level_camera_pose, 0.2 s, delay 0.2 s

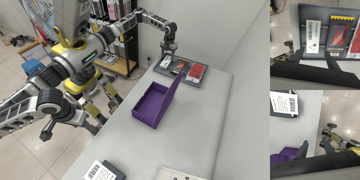R -245 503 215, 5 100 6, -98 3 21, 48. L 213 599 784, 6 100 1, 74 -4 -67, 69. Base. Camera 702, -3 78 62, 100 4 0
R439626304505600506402503521048 L553650446506600501574496433069 B500500500

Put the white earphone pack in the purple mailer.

R438626304503600506403502522051 L557657451500600500585500447069
